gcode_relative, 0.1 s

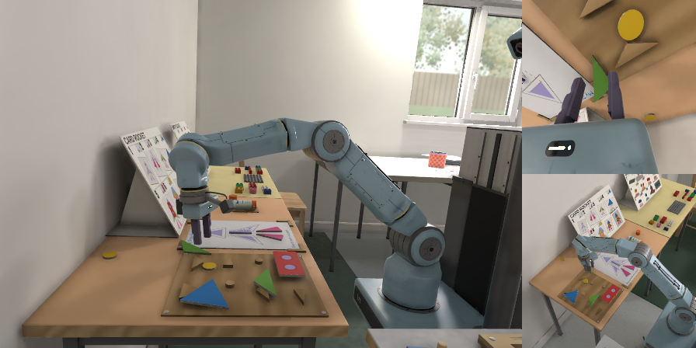R 655 127 47, -11 4 -99, 38 93 -1, 36. Base. Camera 571 870 349, -7 -98 -19, -100 6 6

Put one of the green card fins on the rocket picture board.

G91 G1 X1.2 Y-1.5 Z-4.9 A-0.3 B0.4 C0.5 S36.2
